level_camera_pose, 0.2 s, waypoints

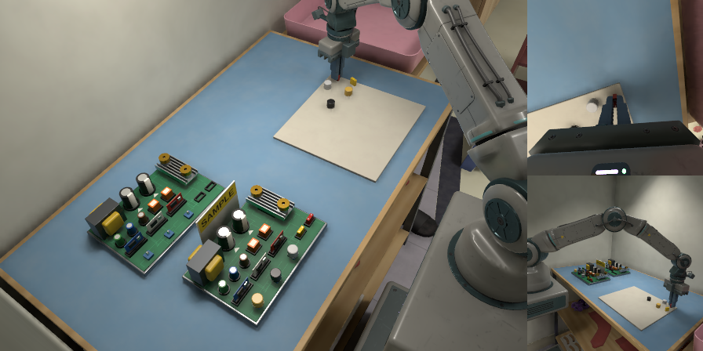R 156 746 1002, 0 100 0, 75 0 66, 6. Base. Camera 774, -5 76 65, 100 6 0
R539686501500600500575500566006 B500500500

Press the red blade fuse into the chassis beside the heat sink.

R538683500500600500575500566000
